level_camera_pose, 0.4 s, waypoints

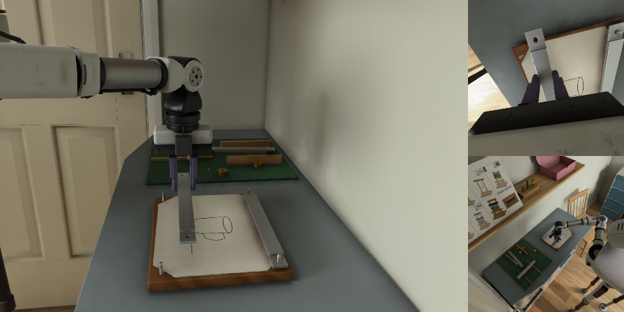R -96 324 730, 0 100 0, 99 0 15, 25. Base. Camera 402, 1 34 94, 100 -2 0
R476581433500600500599500515025 B500500500

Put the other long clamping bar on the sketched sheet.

R471582429501600499599500516013
